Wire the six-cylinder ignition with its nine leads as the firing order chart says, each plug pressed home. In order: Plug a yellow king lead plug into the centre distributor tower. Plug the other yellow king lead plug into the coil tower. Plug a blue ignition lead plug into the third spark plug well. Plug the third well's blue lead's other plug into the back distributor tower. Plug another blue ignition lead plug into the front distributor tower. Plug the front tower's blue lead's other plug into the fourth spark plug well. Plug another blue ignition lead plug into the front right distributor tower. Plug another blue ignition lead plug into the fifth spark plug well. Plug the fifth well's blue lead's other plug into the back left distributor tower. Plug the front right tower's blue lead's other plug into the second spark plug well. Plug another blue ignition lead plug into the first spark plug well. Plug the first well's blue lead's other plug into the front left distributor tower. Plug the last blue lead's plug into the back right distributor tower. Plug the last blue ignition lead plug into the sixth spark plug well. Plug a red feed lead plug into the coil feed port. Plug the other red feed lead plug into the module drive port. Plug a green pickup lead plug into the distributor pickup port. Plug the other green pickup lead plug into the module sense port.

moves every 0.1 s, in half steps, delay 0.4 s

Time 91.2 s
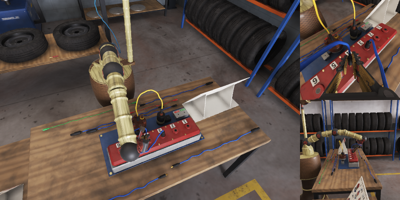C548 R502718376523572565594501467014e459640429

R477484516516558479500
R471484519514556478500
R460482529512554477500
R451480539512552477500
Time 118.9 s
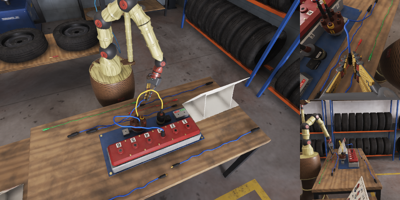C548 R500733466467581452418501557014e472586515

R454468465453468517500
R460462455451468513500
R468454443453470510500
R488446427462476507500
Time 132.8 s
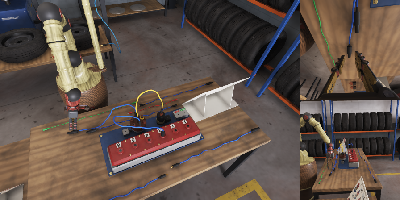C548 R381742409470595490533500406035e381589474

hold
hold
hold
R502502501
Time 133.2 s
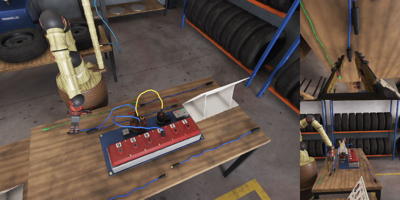C548 R381749408467594491528501404035e384595467

R503506502
R504508505500498500500
R504506505
R504506505
R505506503
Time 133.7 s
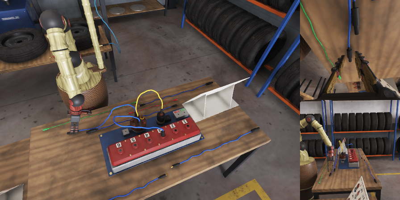C548 R381749408467594491528500404035e384595467

R505508503
R505508503500498500500
R504508505
R501506506
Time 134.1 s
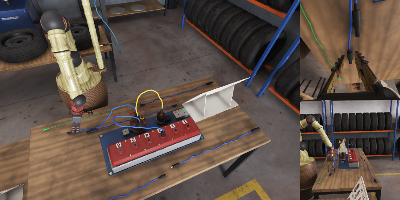C548 R382751409467594490528500404035e385596467

R496506502
R491506499
R489508498
R490508501
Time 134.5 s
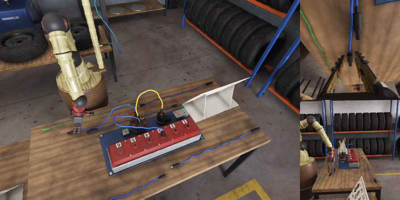C548 R384753410467594490529500404035e386598466

R490506501
R491506499
R492506497
R491506499
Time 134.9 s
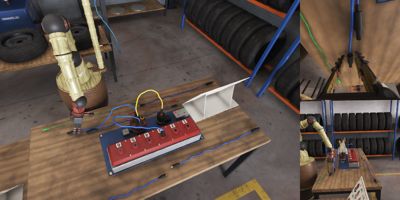C548 R383755410467594490529500404035e386599465

R498498503
R499496504
hold
hold
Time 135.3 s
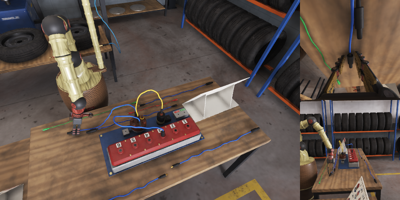C548 R381757409467594490529500404035e386600464

hold
hold
hold
R497496501498500499464
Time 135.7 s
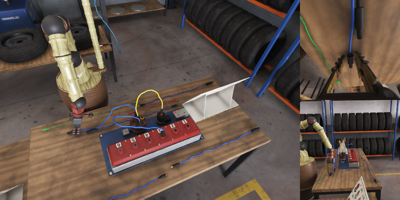C548 R381757409467594490529500404035e386600464

hold
hold
hold
hold
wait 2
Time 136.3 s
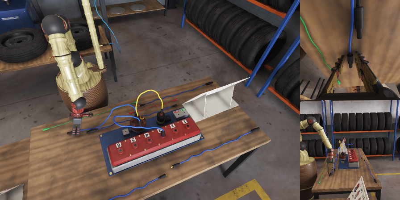C548 R381757409468594490529499404035e385600464

hold
hold
hold
hold
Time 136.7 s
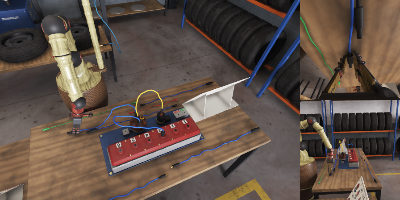C548 R381757409468594490529500404021e385600464

hold
hold
hold
R506474502
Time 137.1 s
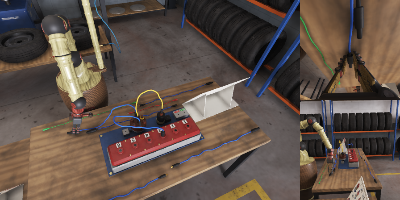C548 R381757409468594490529500404020e385600464

R520448499501498498500
R542426487503496492500
R561420475506496487500
R574428453508494481500
R578440439511492476500
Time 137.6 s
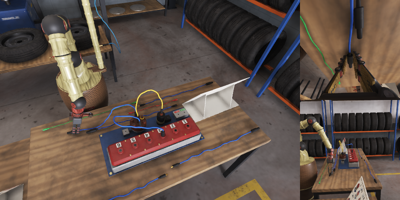C548 R381755409468594490529500404020e385599465

R577448429510492473500
R575448425511492472500
R573450424510492470500
R575450422511490469500
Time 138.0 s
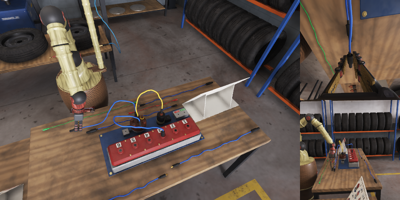C548 R393740404475596491532499405020e385591469

R573450421512490470500
R573450421512492470500
R576452423512492470500
R580454425514492468500
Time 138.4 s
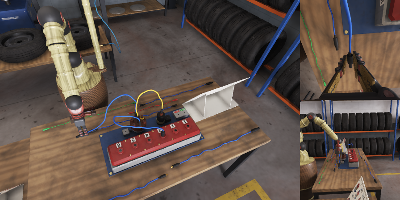C548 R409731389494600498538500407020e386589462

R585458429514490468500
R589462434515490467500
R594468440516490465500
R600472446517490466500
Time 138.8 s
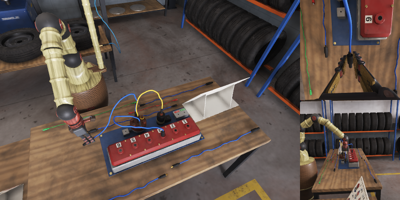C548 R424721372514599507543500410020e388592450

R605478456517490466500
R611484465520490465500
R615494474520490465500
R616500483520490465500
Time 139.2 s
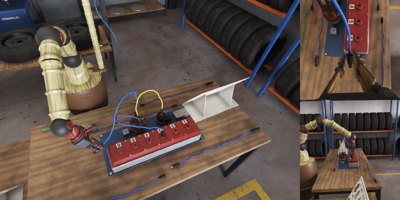C548 R443714358534592519549500413020e391602435

R618506495520492465500
R615508503522490466500
R612510511522490469500
R604508515522488469500
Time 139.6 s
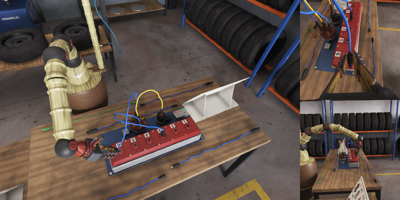C548 R465711350550579535556501417020e398618420

R591500528521486471500
R575494539521484475500
R550482559519482479500
R514470585515478484500
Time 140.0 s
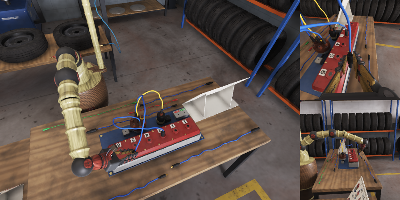C548 R489713349562561550562500422020e408640409

R490468601510478488500
R485484600507480493500
R494508579504484498500
R503526550503490499500
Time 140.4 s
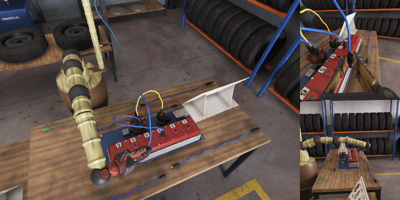C548 R505713355564542564571500430020e417660405

R507524526
R501514513
R497498505
hold
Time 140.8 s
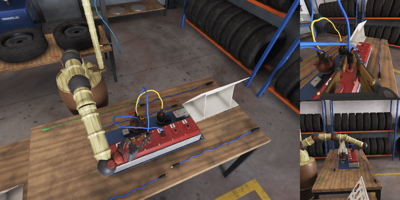C548 R504710374558535574579498439020e419648411

hold
hold
hold
hold
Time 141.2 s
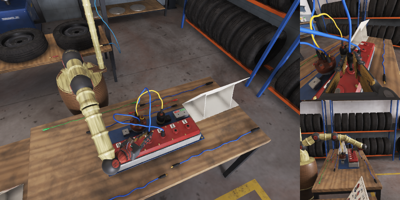C548 R506714377556534575581499441020e420649412

hold
R496498502
R497502501
R499504502
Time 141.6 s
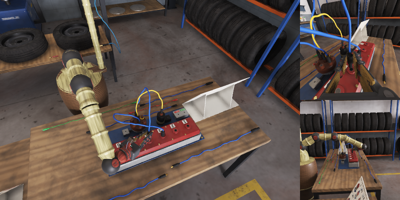C548 R505714377556534575581499441020e420649412

R499504502
R499506502
R497506501
R497506501
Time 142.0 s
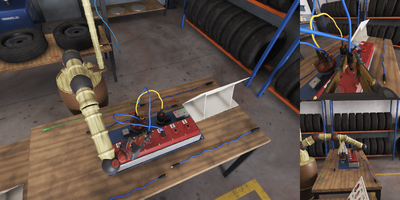C548 R505714377556534575581499441020e420649411

R497506501
R496508502
R496508502
R496506502
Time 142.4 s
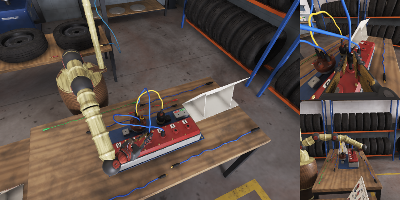C548 R506716377556534575581499441020e420651411

R498506503
R498506503
R496508502
R496508502
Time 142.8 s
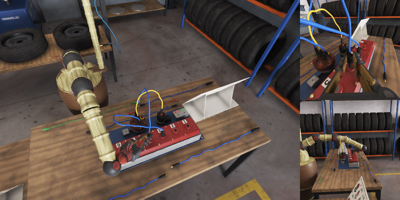C548 R506719377556534575581499441020e421653411

R496512502
R498514503
R498512503
R498512503
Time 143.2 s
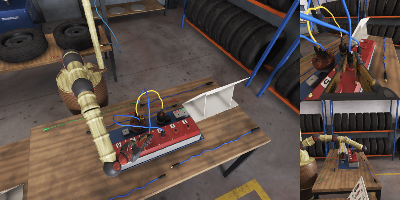C548 R506720377556534575581499441020e421654410

R498516503
R498518503
R498522503
R498524503
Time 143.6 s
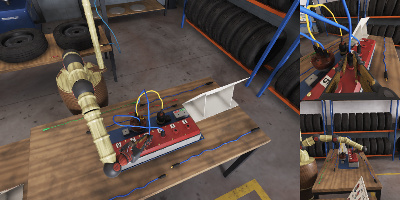C548 R506722377556534576581499441020e421656410

R498522503
R498520503
R498522503
R498528503
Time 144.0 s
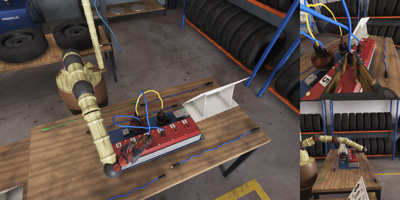C548 R506724377556533576581499441020e421658410

R498532503
R500498500500500500500
R499498502498500503500
hold
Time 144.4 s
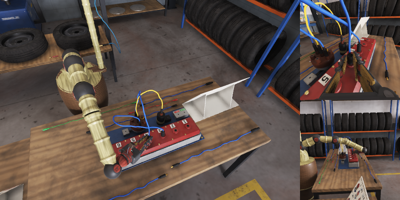C548 R506725377556533576581499441020e421660409

hold
hold
hold
hold
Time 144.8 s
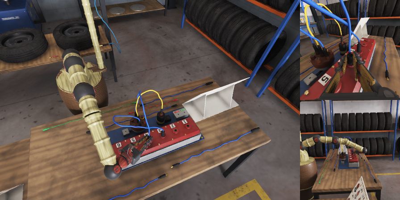C548 R506725377556532577581500441020e421661409

R497494505497502501500
R497492505
hold
hold
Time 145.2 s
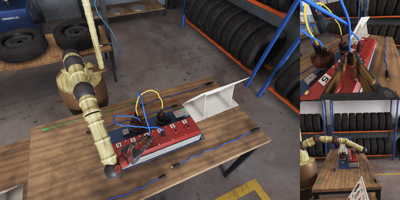C548 R506725377556533576581500441020e421659409

R496492502
hold
hold
R496500502
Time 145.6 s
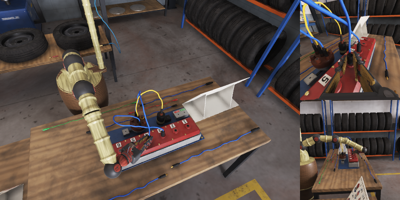C548 R506725377556534575580499440020e421657410

R496508502
R496510502
R496510502500500500510
R498506503499500502508
R498500503
hold
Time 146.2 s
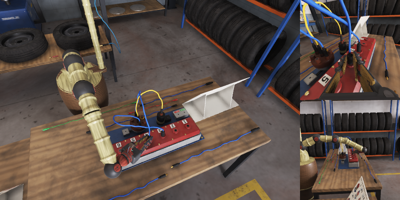C548 R506725377556534575580499440020e421657410

hold
hold
hold
hold
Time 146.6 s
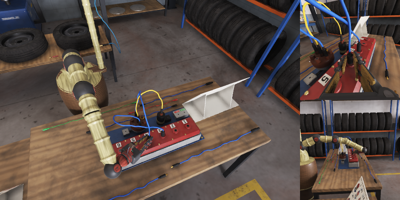C548 R506726377556534576580500440024e421658410

R496496502
hold
hold
hold
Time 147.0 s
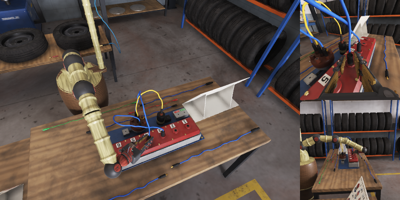C548 R506725377556534575580499440028e421657410

hold
R495496504
hold
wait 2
R481490481
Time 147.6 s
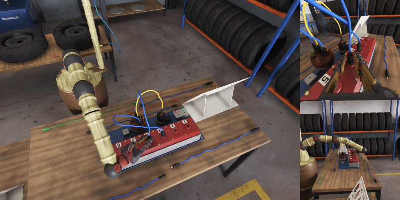C548 R506725377556534575580499440028e421657410

R465486458497498501500
R443480434491498506500
R435478424484498513500
R434478426469494523500
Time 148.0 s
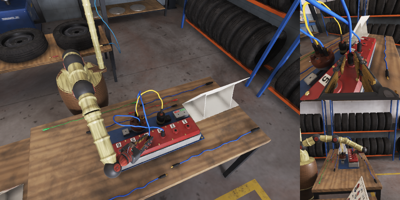C548 R506725377556534575580499441028e421657410

R439484439457490534500
R450482456450482537500
R457482470448474536500
R465480480449464531500
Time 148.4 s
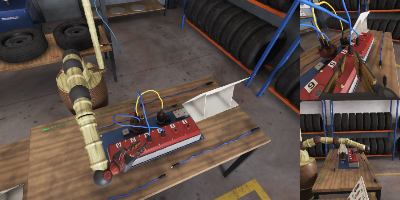C548 R495722362552544573581500442028e416662405

R468476484451456528500
R469476485454450523500
R471474486457446518500
R474472488461442513500
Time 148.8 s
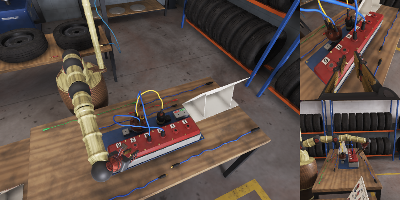C548 R485720353528576558589502454028e418655406

R481472485463440509500
R489474481465438506500
R500476478469436504500
R509480475473434501500
